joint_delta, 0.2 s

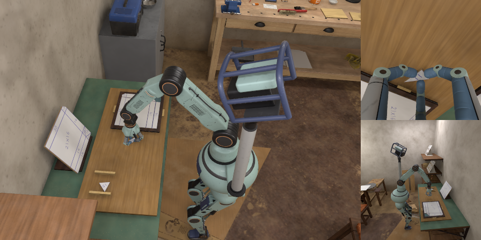R joints 12 35 106 3 33 -15, 470 -99 70, 0 1 -100, 100 1 0, 18, tips 0 -17 133, 13 8 132, -16 9 133. Torso joints 305. Base. Camera 239 896 1443, -2 -65 -76, -100 -4 6

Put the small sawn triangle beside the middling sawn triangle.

R572500503502500396485t500506496i493496496m509495495 B500500500
